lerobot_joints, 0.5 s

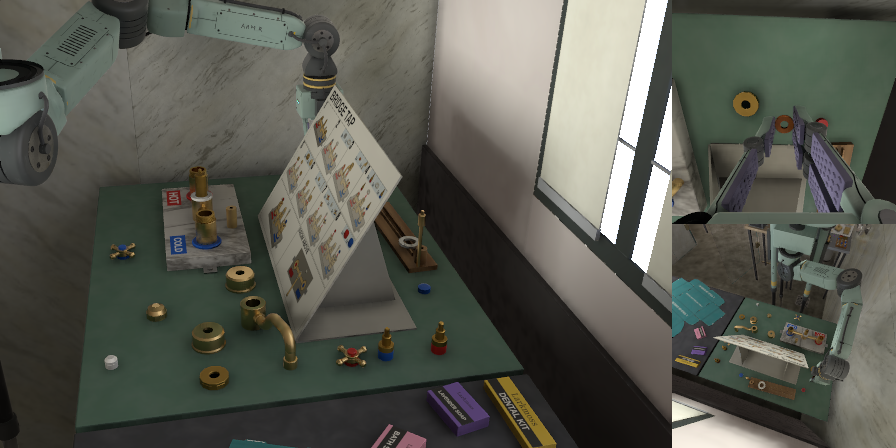R joints -66 110 107 76 -114 -79 85, 754 301 847, 1 0 -100, 100 1 1, 20. Torso joints 613. Base. Camera 427 -1116 1456, 22 86 -46, 97 -24 2
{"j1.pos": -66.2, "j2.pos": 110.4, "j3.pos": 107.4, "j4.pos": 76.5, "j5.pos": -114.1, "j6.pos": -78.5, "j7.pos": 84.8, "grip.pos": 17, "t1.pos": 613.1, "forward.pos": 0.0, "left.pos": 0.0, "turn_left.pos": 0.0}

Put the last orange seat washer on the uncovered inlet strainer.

{"j1.pos": -86.2, "j2.pos": 107.7, "j3.pos": 90.0, "j4.pos": 103.7, "j5.pos": -107.3, "j6.pos": -85.8, "j7.pos": 72.8, "grip.pos": 12, "t1.pos": 613.6, "forward.pos": -0.1, "left.pos": 0.0, "turn_left.pos": 0.0}
